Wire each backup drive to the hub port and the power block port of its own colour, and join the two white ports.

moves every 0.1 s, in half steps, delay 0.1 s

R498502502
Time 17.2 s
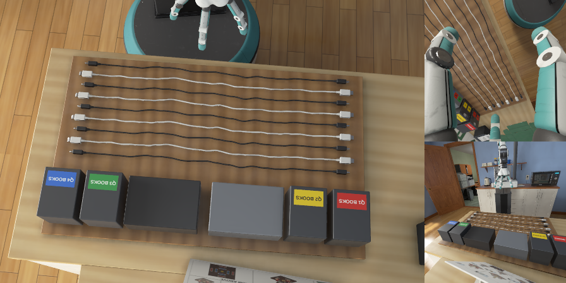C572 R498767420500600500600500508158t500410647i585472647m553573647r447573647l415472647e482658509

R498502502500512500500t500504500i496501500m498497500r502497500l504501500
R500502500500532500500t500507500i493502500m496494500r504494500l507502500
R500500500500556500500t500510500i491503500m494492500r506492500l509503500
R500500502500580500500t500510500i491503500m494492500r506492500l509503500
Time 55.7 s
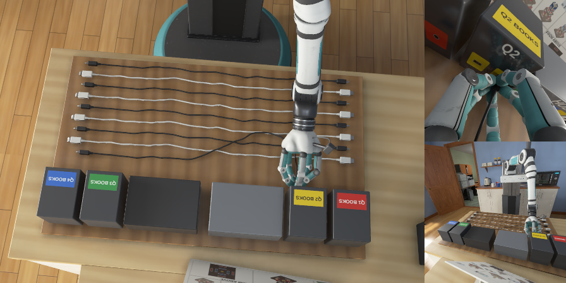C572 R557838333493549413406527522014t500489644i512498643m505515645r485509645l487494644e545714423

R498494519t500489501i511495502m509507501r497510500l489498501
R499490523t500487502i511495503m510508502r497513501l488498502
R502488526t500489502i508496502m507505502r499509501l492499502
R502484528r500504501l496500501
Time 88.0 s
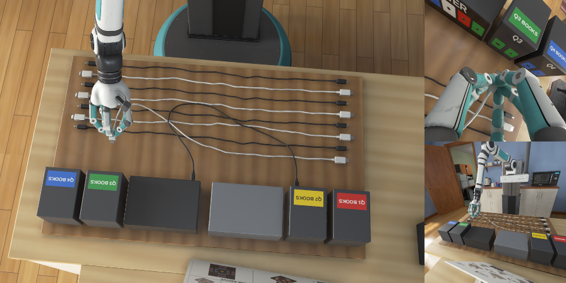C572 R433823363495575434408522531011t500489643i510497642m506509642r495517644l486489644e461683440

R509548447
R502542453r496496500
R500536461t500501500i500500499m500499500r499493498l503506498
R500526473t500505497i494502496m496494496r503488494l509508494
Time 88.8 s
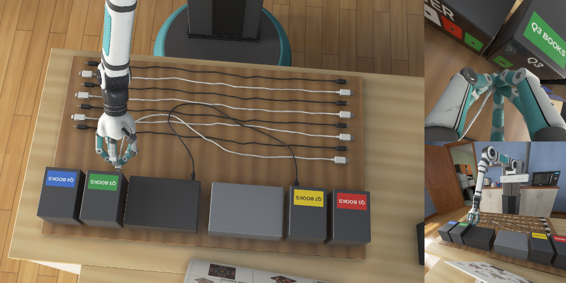C572 R435835348495575434408522531011t500489643i510497642m506509641r495517644l486489644e464700431

Rl499506500
Ri503499501m502503502
Rt500503499i496501498m498497498r501490496l506507496
Rt500506497i492503495m495493496r504487494l511508494
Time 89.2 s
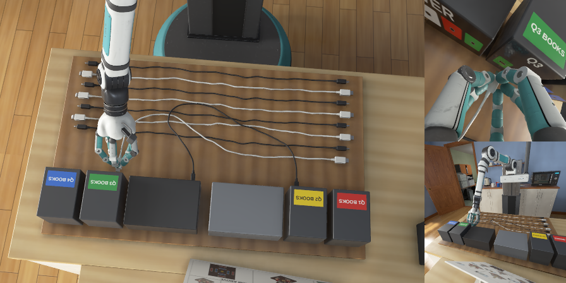C572 R435835348495575434408522531019t500484645i515495644m510513644r492518646l483490646e464700431

R502500498496500501500
R504500489490500502500i495502497
R503502485488500503500t500496502i504499503m503504503r496495500l499506500
R501500485i505498503m504505503r495496500l498506500
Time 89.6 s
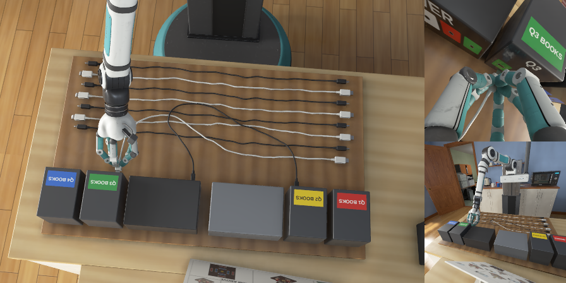C572 R435835347495573432407522531011t500488643i510497641m506509642r495517644l487489644e464701431

R499500488
R500500490t500500501i501500500m500501500r498493498l503506498
R501502494t500504498i494502497m496495497r502489495l509508495
R499500496t500506497i492503495m495493495r504487493l511509493
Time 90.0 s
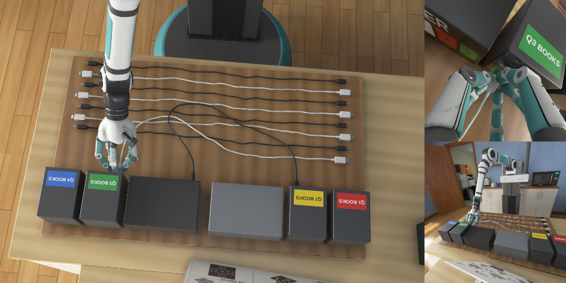C572 R435835344494571430407523530019t500485645i514495644m510513644r492518646l483490646e464702430

Ri493502496m496494496
R500500498i496501498
Rt500496502i505499503m503504503r496495500l500506500
Ri506498503m504505503r496496500l499505500
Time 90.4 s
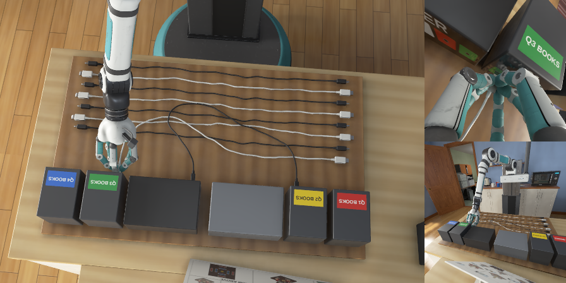C572 R435835343494571430407523530011t500489643i510497642m506509641r495517644l486490644e464703430

hold
Rt500501500i500500499m501500500r499493498l504506498
Rt500504498i493502497m496494497r503488495l509508495
Rt500509495i486504492m492489493r507483490l516510490
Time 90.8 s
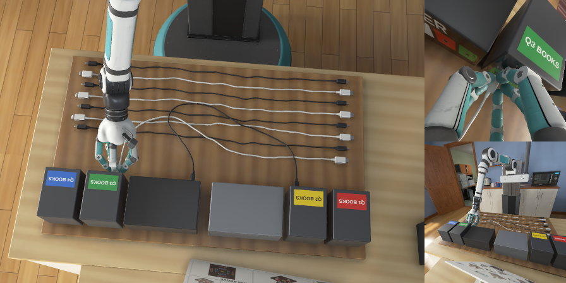C572 R435835343494571430407523530018t500485645i515495644m509513644r492518646l483490646e464703430

Rt500512493i484505489m490486489r510479486l521512486
Rt500507496i490503494m494492494r506483490l515511490
R499500496t500499500i499500500m501500501r499490497l505508497
Rt500493503i507498504m505507505r494497501l497506501
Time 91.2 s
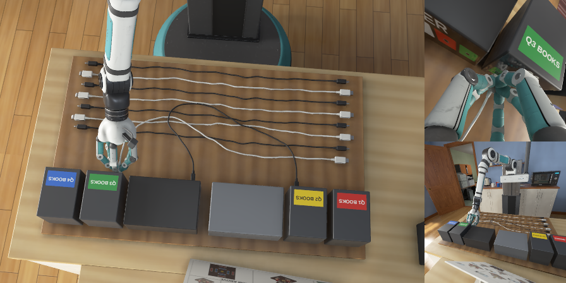C572 R435835343494571430407523530008t500490642i509497641m505507640r496517644l488489644e464703430

R499502494i507499503
Rm503505503
Rt500504498i495502497m497496497r503488495l509508495
Rt500511494i487504492m491487491r508481489l518510488
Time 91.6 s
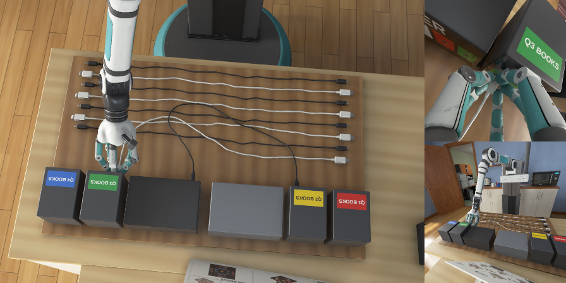C572 R435835342494571430407523530019t500484645i513496643m509513645r492519646l483490646e464703430

Rt500514492i483505489m490484488r511478485l522512485
Rt500510494i487504491m492488491
Rt500503498i496502497m497496497r504487493l510508493
R500498500496500501500t500499500i499501499m499499499r501489495l506509495
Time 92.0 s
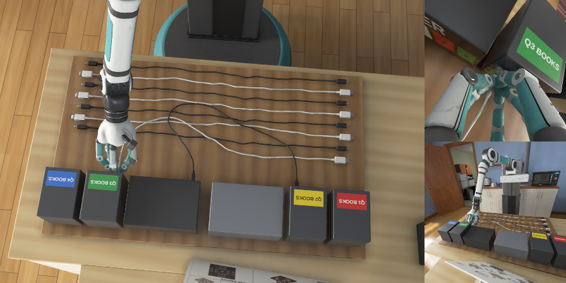C572 R435835342494571430407523530008t500490642i508497641m504507640r496517644l488489644e464703430

R500496498492500500500t500490502i509498503m504507503r495497499l497505499
R500496498488500501500t500482504i519495505m510515505r488505502l486502502
R500496498488500501500t500481503i520495505m511516505r487508502l485499502
R500494498488500501500t500488502i522494506m509512504r489508502l486499502
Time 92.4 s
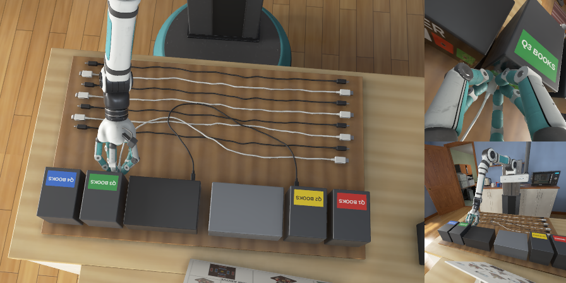C572 R435835342494566425407524529027t500477645i514496642m510516644r490520646l479490645e464704430

R499490494488500503500i522493506r491506501l490500501
R499490494488498503500i522492506r497502501l497501501
R498490492488498503500i522492505m502501500r500499500
R498490492488500501500i522491505l502500500
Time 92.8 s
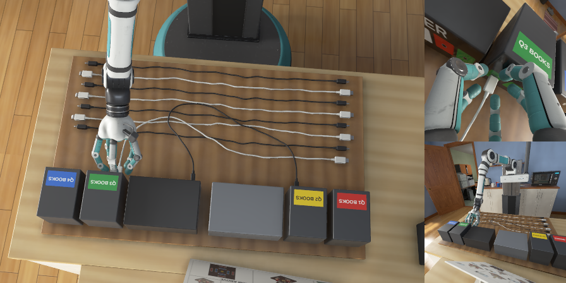C572 R435833342494560420407525526047t500469646i522494644m516525647r480527647l469490647e463705430

R500490490488500501500i521491505
R500492498488500503500i522492505
R500494510486498503500i522491506
R502502520490498502500i521492506
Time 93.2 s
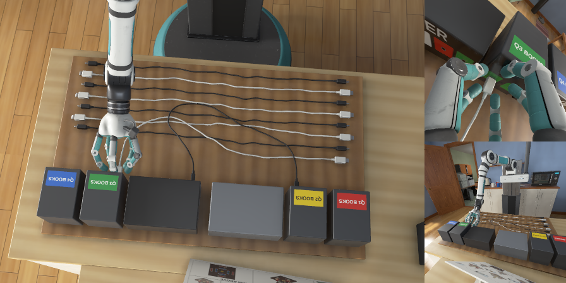C572 R435832343493553415407527524046t500469646i528490645m518525647r481525647l470490647e462706431

R503512526i517494504
R503520524i510497502
R502526518i499501500
R501524512i487505498
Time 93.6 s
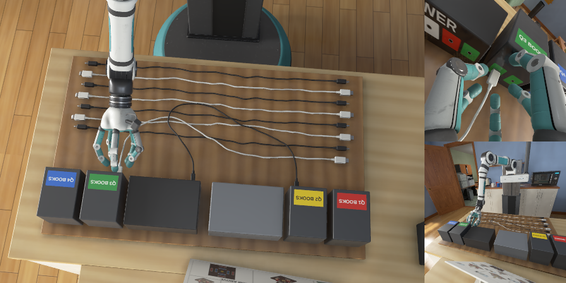C572 R435835347494550413406527522046t500469646i546484650m518525647r481525647l470490647e460708431

R501518506i485506497
R500510502i488504497
hold
Ri497501499
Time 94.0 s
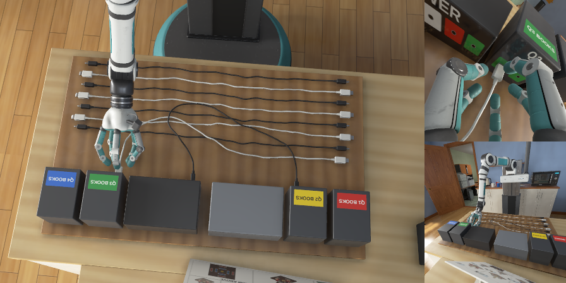C572 R435838348494550414406527522046t500469646i532490647m518525647r481525647l470490647e459711431

hold
Rr501499500l501501500
Rt500503500i497501500m498497500r503496500l504502500
R500500500t500504500i496502500m497496500r504496500l505502500
R500500498t500504500i496502500m497496500r504495500l505502500
R501500496t500504500i495501500m497496500l505502500
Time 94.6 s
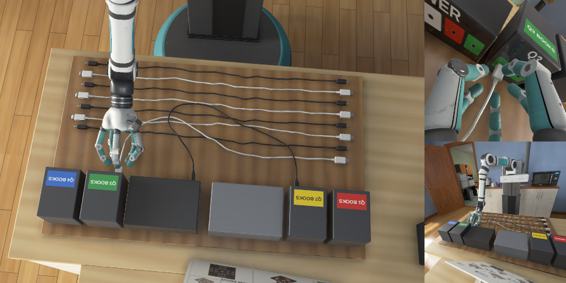C572 R435838348494550414406527522041t500471646i528491647m516523647r483522647l473491647e459711431

R501502494t500504500i495501500m498497500
R500502490t500501500i497501499m498497499r502497499l504501499
R500500490t500507497i489504495m493490495r507490494l512503494
R500500492t500501500i499500500m500499500r501499499l501500499
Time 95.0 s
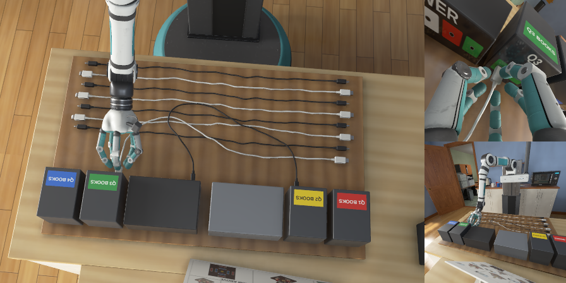C572 R435838346494550414406527522032t500475646i523492646m514519647r486519647l478493647e460712431

R501500494t500505498i493502497m496494497r504494497l507502497
Rt500498502i504499503m503504503r496505503l494498503
Ri503499502m503503502
Rm503504502r496505503
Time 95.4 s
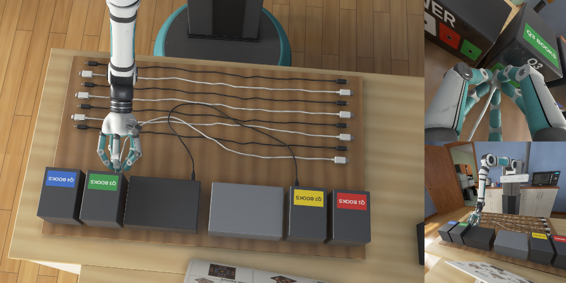C572 R435838345494550414406527522022t500479645i518494644m510515645r490514644l483494644e460712430

Ri501500501m501501501r499502501l498500501
Rt500504500i497501500m497497500r502497500l503501500
Rt500505500i495502500m497496500r503495500l505502500
Rt500505500i495502500m497495500r503496500
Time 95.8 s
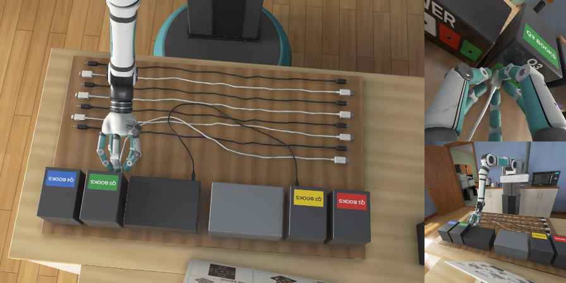C572 R435838345494550414406527522026t500479647i520494647m512517647r487517647l480493647e460712430

Rt500505500i495502500m497496500r504495500l505502500
Rt500505500i495501500m497496500r501500500l505502500
Rt500503498i495501497m496495497r504495497l505502497
Rt500511493i484505489m489485488r512484488l517506489
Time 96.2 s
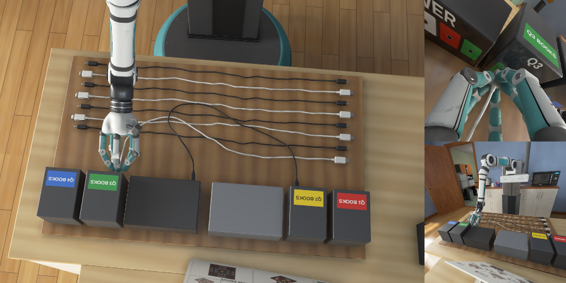C572 R435838345494550414406527522018t500484647i514495647m510513648r489515648l483495648e460712430

Rt500518487i475508480m482477478r518476479l527509479
Rt500517489i483506487m484481483r515481484l521506485
Rt500518489i481506486m483479481r516482484l523505484
Rt500521486i478507482m481476477r518480480l526506480
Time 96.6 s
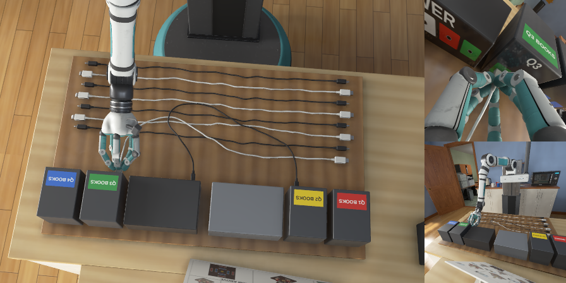C572 R435837345494550414406527522012t500485645i508497642m509511646r491508644l487498644e460712430

Rt500518489i481506486m483478481r516482484l523506484
hold
R500502500t500521486i477508482m481476477r518480480l526507480
R500502498t500524484i474509479m479473473r520477477l529507477
Rt500526481i472509475m477471469r521475473l532508473
R501502494
R500502492
R500502490
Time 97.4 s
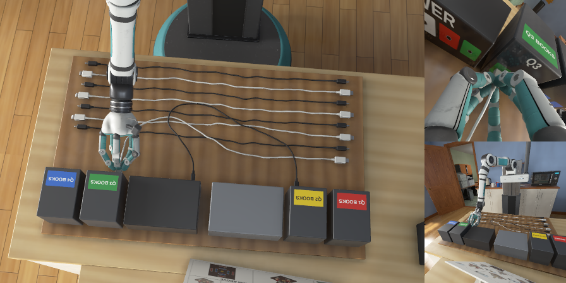C572 R435837345494550414406527522011t500485645i508497642m509510646r491508644l488498644e460712430

R499502488
R499502488
R499502488
hold
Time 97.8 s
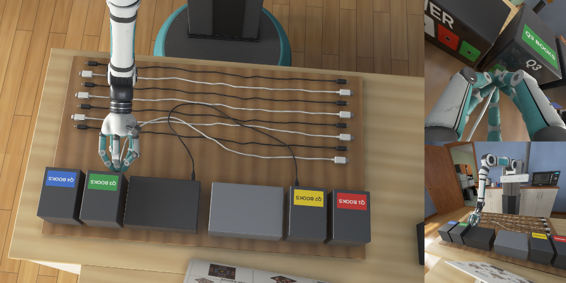C572 R435837344494550414406527522011t500486645i508497642m509510646r491508644l488498644e460713430

hold
Rt500524482i473509476m478472470r521476474l531508474
R500500490t500514489i484505487m485482482r514485485l520504485
R500500492t500495498i507498500m499502496r500505498l497497498
R501500496t500483501i522493504m509515500r491518502l482492502
R500500502t500481503i525492506m511517502r489520504l480491504
R502500508t500485503i520494505m511516503r489520505l479491505
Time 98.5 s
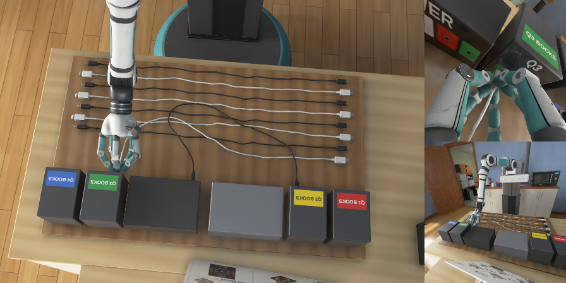C572 R435838344494550414406527522020t500480644i514495642m511514644r489512642l484496643e460713430

R501500516t500495501i508498502m505507502r495508502l492497502
R500496520m501501500r499501500l499500500
R501492522m499499500
R502490526t500501500
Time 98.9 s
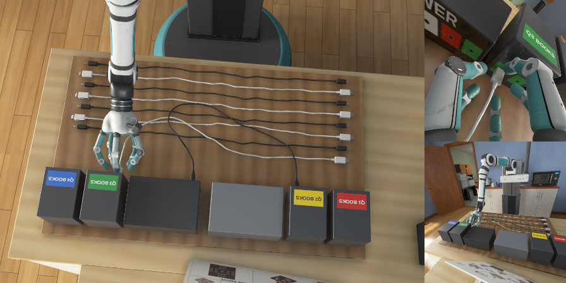C572 R435837346494550414406527522053t500466647i532490647m520528647r480529647l467489647e460711431

R502484528
R502478528
R504472530
R506464529
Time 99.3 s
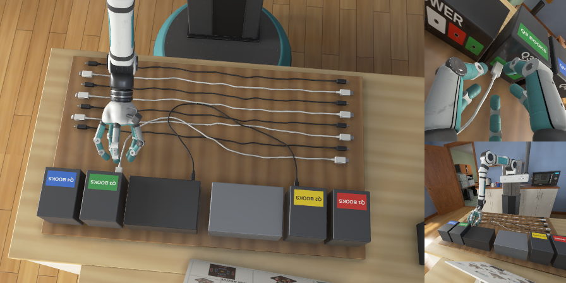C572 R436834352494550414406527522051t500467647i532490647m520527647r480527647l468490647e459706433

R517452533
R532442534500498500500
R551434530500490500500
R568434522502480500500
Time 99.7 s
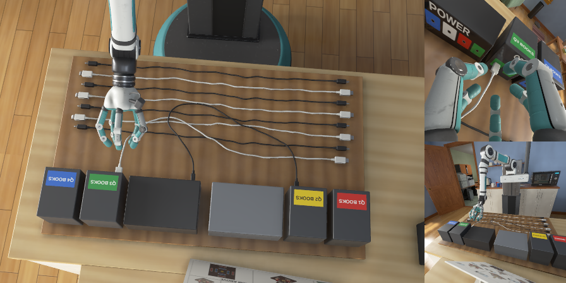C572 R440823359494550414406526522051t500467647i532490647m520527647r480527647l468490647e460695435

R585448513504472499500
R595466506506466499500
R600478501506462501500
R602484497506460501500
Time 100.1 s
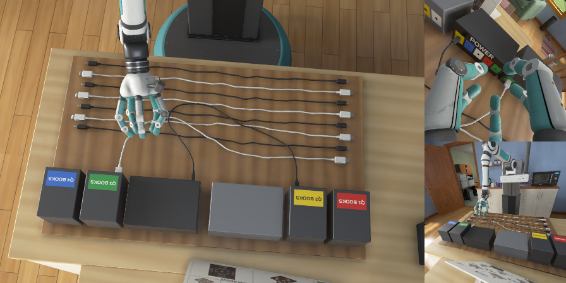C572 R457812362510552415404526505051t500467647i532490647m520527647r480527647l468490647e466682438

R603490494506462501500
R605494494504462501500
R605494494504462501500
R603496492506460501500
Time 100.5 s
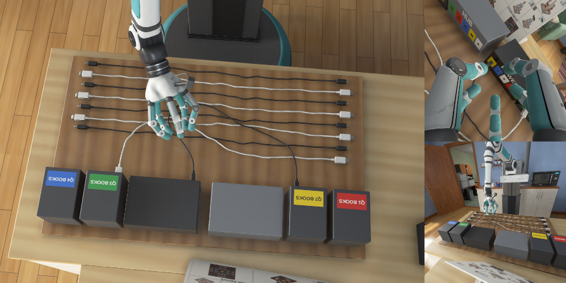C572 R480809361532556423405525479051t500467647i532490647m520527647r480527647l468490647e474678436

R602498490505460503500
R604500490505462503500
R605502492505462503500
R602502490505462503500
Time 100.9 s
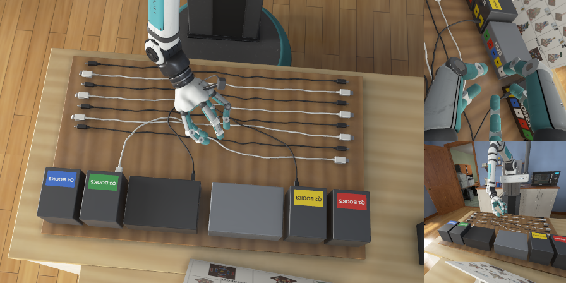C572 R503809359550560438414525455051t500467647i532490647m520527647r480527647l468490647e483677432

R603504492503462503500
R605506492503462503500
R605508492503462505500
R602510490503464505500
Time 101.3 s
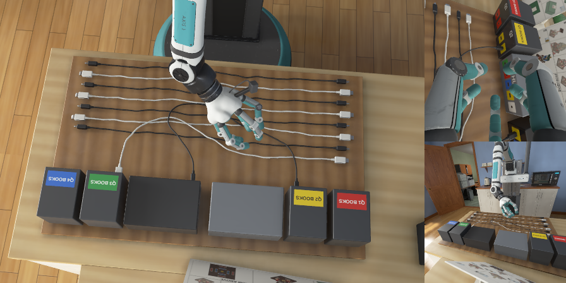C572 R526809358564563456430524433051t500467647i532490647m520527647r480527647l468490647e494679428

R602516490503464503500
R602522490503462503500
R598530491501462506500
R594540492501466506500
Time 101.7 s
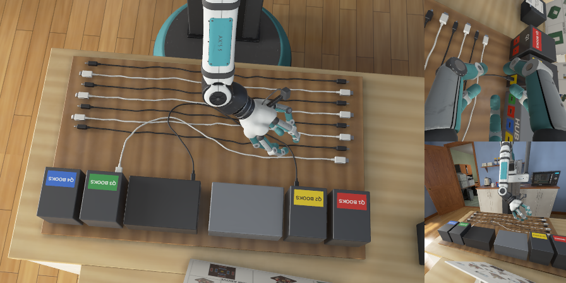C572 R548813356571567476450524417051t500467647i532490647m520527647r480527647l468490647e506685424

R582550493501474504500
R569556496500482502500
R555552498500490500500
R543546499
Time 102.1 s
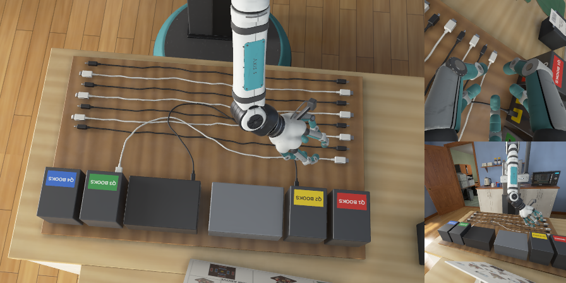C572 R566823354572569492467523408051t500467647i532490647m520527647r480527647l468490647e516697419

R530536498
R522526499
R513514501
hold
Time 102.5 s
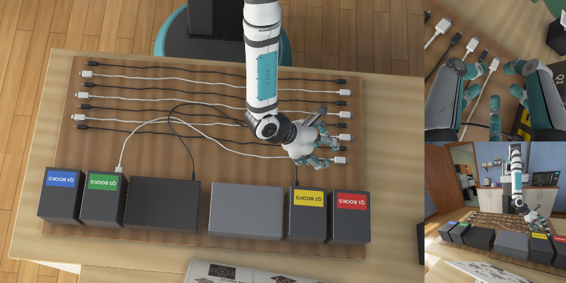C572 R574831354572569493469523408051t500467647i532490647m520527647r480527647l468490647e521706418

hold
hold
hold
R512504499498498500500
R528508498
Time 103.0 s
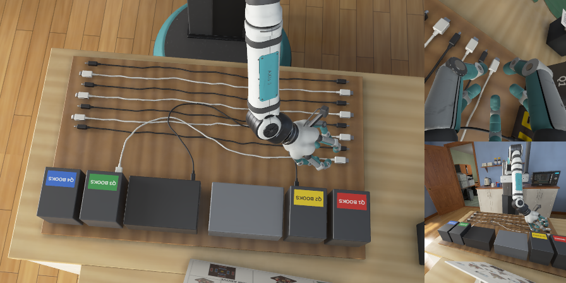C572 R575832354572569493468523408051t500467647i532490647m520527647r480527647l468490647e521706418

R542514497498496500500
R546516494
R544522495500498500500
R538526496500498500500
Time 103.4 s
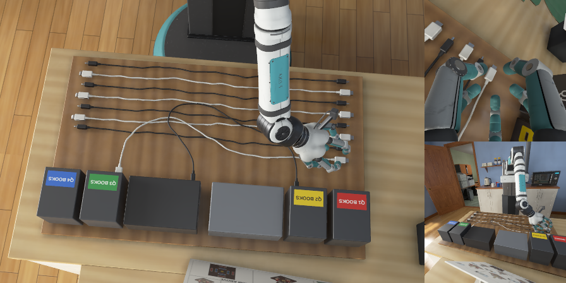C572 R583834353572569494471522407051t500467647i532490647m520527647r480527647l468490647e526710418

R526530498
R514532499
R504526501
R503520503
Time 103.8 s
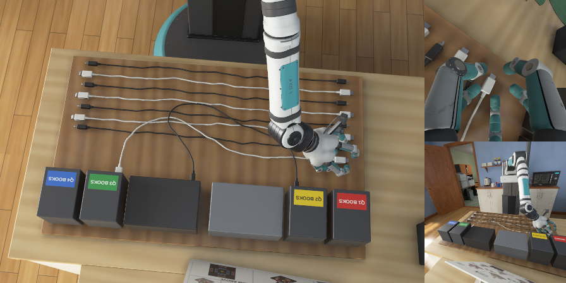C572 R589840352572570495471522407051t500467647i532490647m520527647r480527647l468490647e529718418

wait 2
Rl497502501
Rr497501502l496502501
hold
R501504504r496502502
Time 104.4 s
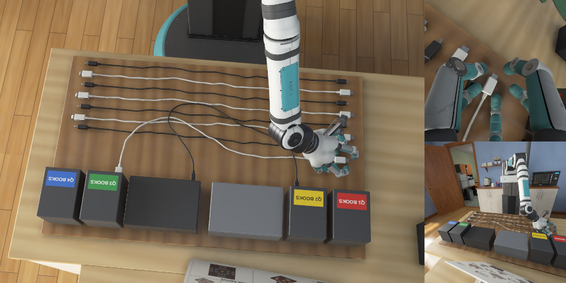C572 R589842352571570494471522407049t500467647i532490647m520527647r483526646l471489646e529720418

R501500504l495503502
R501502504r495502502
R501506504r496502501l495502501
R501508504
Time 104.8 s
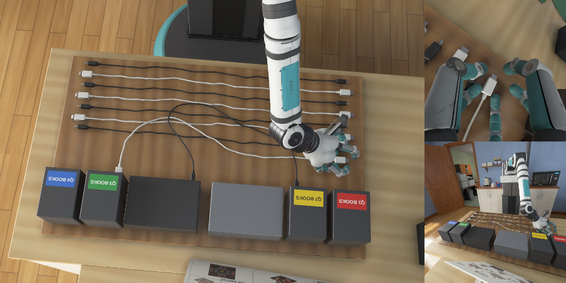C572 R589841352571570494471522407050t500467647i532490647m520527647r481527647l469490647e530719418

R501510504r496502501
hold
R501510504
Rr495502501
Rl494502502
Rt500502500i497501499m499499500r498500501l498501501
R501514504t500506500i494502500m497496500r502496501l503502501
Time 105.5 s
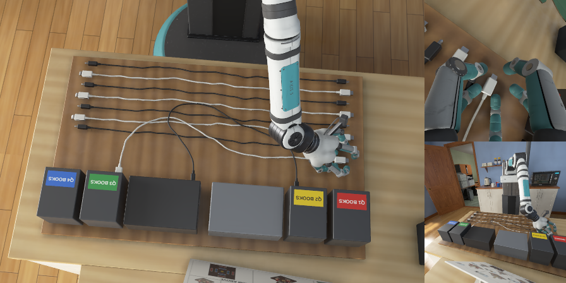C572 R589842352571570494471522407049t500467647i532490647m519527647r482526646l470490646e530719418

R501516504t500509500i491503500m495493500r504493501l506503501
R501516504t500510500i489503500m494491500r505492501l508504501
R501516504t500506500i494502500m493490500l508505501
R501514504t500506500i494502500m497496500r497500501l496501501
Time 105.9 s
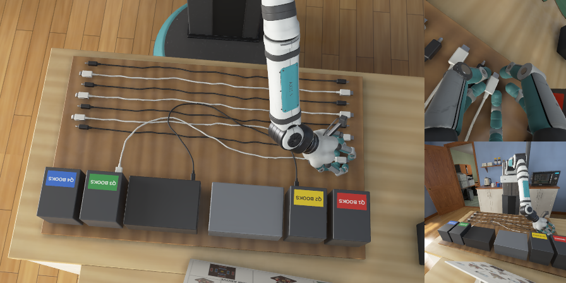C572 R589843352571570494471522407030t500477647i522493647m514520647r490519646l480490646e530721418

Rt500504500i495501500m497496500
Rt500504498i494502497m497496497r499493498l502505498
Rt500506497i490503495m494492495r503489496l508507497
Rt500509495i487504492m492489492r506485493l513509494
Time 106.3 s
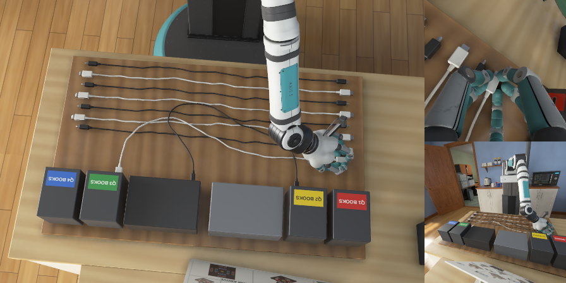C572 R589844352571570494471522407020t500483646i516495646m510514646r492518646l483490645e530721418

Rm494492495
Ri494502497
hold
hold
